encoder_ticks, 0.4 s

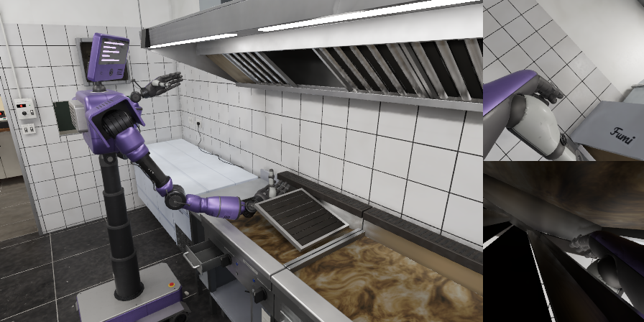R joints 24 7 18 51 -54 43 -107, 998 -531 1082, 68 -3 73, 66 46 -59, 168, tips -37 -39 190, 42 225 195, 7 235 204, -27 226 194, -58 200 167. L joints 20 28 25 140 49 -53 82, 658 430 1705, 61 -77 16, -70 -63 -34, 168, tips 26 19 216, 37 -182 218, 7 -183 219, -22 -184 213, -49 -181 180. Torso joints 714. Camera -252 -1957 1845, 51 80 -32, 84 -55 -3
2326,2125,2256,2634,1432,2540,826,168,-37,-39,190,42,225,195,7,235,204,-27,226,194,-58,200,167,2277,2364,2334,3641,2602,1443,2982,168,26,19,216,37,-182,218,7,-183,219,-22,-184,213,-49,-181,180,714

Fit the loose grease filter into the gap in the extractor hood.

2305,2126,2224,2688,1412,2469,971,168,-37,-42,188,41,225,195,7,235,204,-26,226,194,-60,203,163,2276,2364,2335,3643,2600,1441,2984,168,26,18,216,37,-182,218,7,-183,219,-22,-184,213,-49,-181,180,714
